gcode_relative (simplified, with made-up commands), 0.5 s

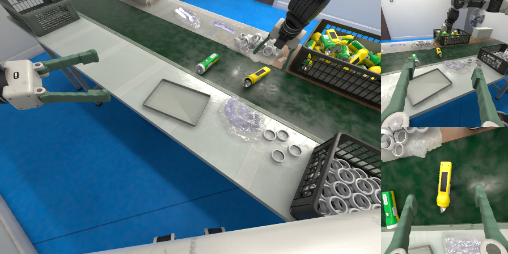R 766 -422 138, 32 -11 -94, -70 -69 -16, 124. L 547 173 308, 31 -93 -19, -95 -30 -8, 124. Camera 213 -9 575, 51 -7 -86, -13 -99 0

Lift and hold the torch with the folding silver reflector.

T1 G91 G1 X18.6 Y8.8 Z-36.1 A-9.9 B1.3 C-12.7 S124.0
